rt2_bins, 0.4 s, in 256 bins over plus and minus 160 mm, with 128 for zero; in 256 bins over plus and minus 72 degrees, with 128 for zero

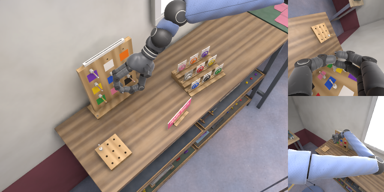R 786 -69 260, 26 66 -71, 58 48 66, 0, tips 0 -11 159, 15 10 160, -15 8 161. Base. Camera 340 300 1069, 37 -41 -83, -79 -61 -5

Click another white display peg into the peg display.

0 158 98 150 95 125 160 255 128 128 128 128 128 128 128 128 128 128 128 128
